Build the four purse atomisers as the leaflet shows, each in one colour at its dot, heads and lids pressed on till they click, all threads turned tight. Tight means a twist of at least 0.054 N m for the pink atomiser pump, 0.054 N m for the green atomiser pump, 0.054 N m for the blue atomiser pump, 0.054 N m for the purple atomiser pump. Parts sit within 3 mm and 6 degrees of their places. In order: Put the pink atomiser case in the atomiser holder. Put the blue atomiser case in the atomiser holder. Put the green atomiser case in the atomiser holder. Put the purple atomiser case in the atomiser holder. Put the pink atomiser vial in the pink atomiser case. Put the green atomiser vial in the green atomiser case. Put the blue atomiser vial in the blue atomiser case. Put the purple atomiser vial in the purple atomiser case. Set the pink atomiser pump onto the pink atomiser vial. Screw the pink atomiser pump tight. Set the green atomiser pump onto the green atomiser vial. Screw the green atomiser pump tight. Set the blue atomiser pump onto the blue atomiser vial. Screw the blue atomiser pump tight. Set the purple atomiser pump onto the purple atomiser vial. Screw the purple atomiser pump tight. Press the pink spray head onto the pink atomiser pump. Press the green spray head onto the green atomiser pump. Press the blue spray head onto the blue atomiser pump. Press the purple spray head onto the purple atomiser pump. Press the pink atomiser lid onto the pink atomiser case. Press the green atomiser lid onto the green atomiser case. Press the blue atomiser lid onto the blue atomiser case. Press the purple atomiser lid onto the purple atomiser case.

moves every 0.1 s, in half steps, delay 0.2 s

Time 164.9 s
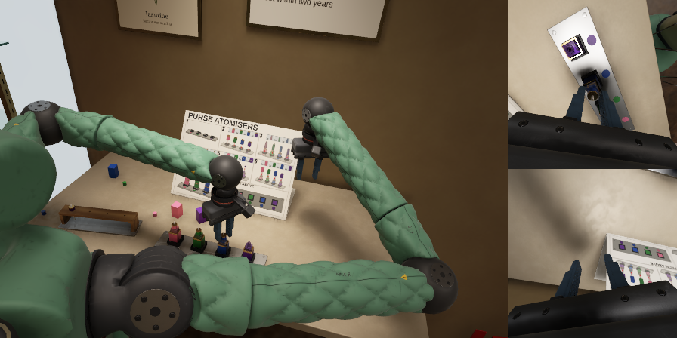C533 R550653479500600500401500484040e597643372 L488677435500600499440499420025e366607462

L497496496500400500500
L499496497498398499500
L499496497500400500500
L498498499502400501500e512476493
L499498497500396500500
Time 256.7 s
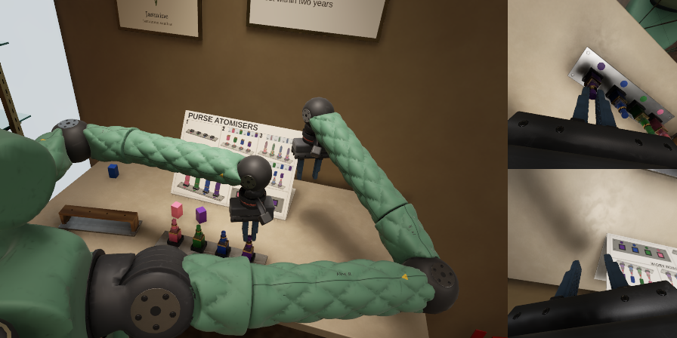C533 R550653479500600500401500484040e597643372 L506673430500600500401500485012e383620460

hold
hold
hold
hold
L497502496500500500533
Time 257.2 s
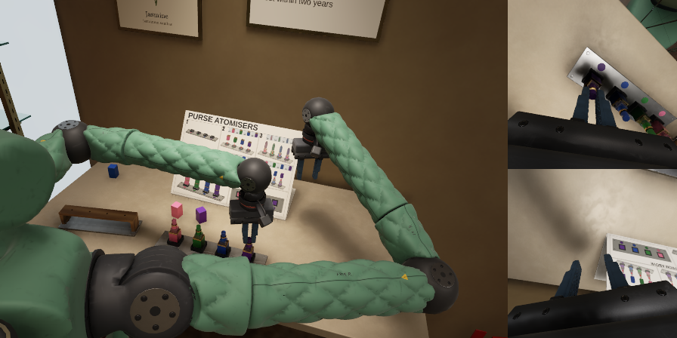C533 R550653479500600500401500484040e597643372 L506675430500600500401500485012e383620460

hold
L499500497
L499494497
L496476498
L493458501500502500500
L473448518500508500500
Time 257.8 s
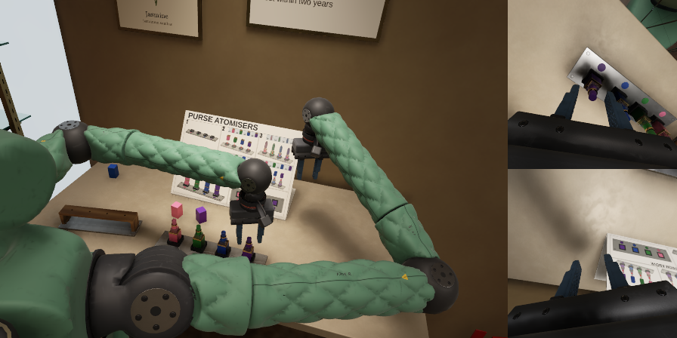C533 R550653479500600500401500484040e597643372 L506674430500600500401500485045e383619460

L447448539500516500500
L426468555500522500500
L417494564500524500500
L414508567500526500500
L414512567500526500500
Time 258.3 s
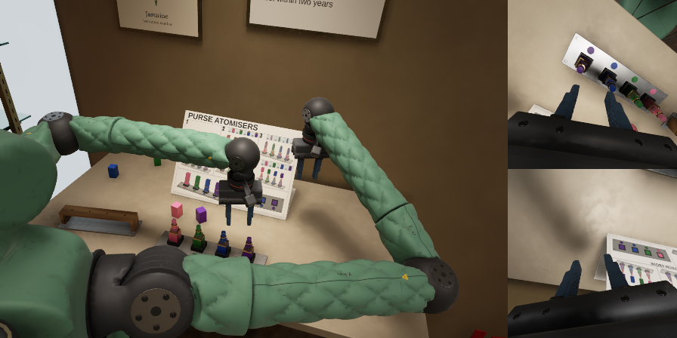C533 R550653479500600500401500484040e597642372 L494664440500600500400500498045e367616463

L415512563502526501500
L414514567501526503500
L415514563499526502500
L414514567500526500500
L417514564500524500500
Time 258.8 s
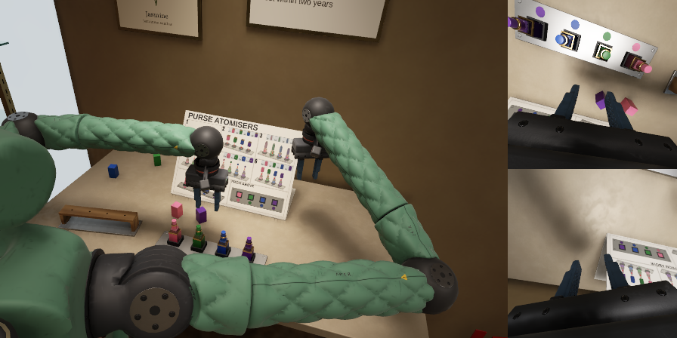C533 R550653479500600500401500484040e597643371 L471669459500600500403500524045e342620466

L422518560500522500500
L438524545502520501500
L452526534502516501500
L472524522500508500500
L484522510500504500500
